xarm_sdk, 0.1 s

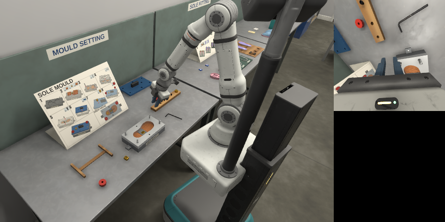R 445 133 113, 26 10 -96, -97 6 -25, 21. Base. Camera -324 750 885, 56 -52 -64, -64 -77 6
arm.set_servo_cartesian([445.3, 133.0, 112.8, -165.4, 6.3, -91.8])
arm.set_gripper_position(160)
base.move(0.0, 0.0, 0.0)

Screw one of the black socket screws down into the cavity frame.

arm.set_servo_cartesian([475.7, 79.3, 110.9, -164.9, 5.3, -97.5])
base.move(0.1, 0.0, 0.0)
